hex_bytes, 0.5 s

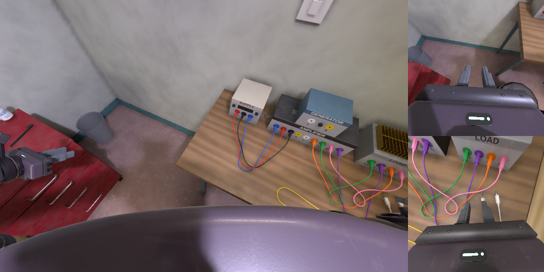R 720 602 103, 6 88 47, 99 1 -15, 26. L -472 490 237, 27 70 66, 93 -1 -38, 27. Base. Camera 1477, 0 85 53, 100 0 0

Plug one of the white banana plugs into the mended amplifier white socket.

7289339A8847856788C3D8028057FE800800800C16800800800
